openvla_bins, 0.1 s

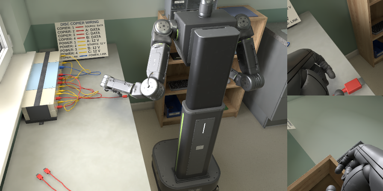R 349 -280 1737, -43 -8 90, -46 -84 -30, 13, tips 14 21 90, 14 57 91, 6 37 62, -9 34 55, -18 32 51. L -137 -10 1566, 34 71 62, 14 61 -78, 12, tips 15 -22 90, 14 -57 92, 5 -36 62, -8 -34 55, -18 -33 50. Base. Camera 1783, 1 -79 -62

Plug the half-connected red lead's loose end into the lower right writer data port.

128 128 128 128 128 128 42 128 128 128 128 128 128 128 128 128 128 128 128 128 128 128 128 131 131 128 128 128 39 128 128 128 128 128 128 128 128 128 128 128 128 128 128 128 128 128 128
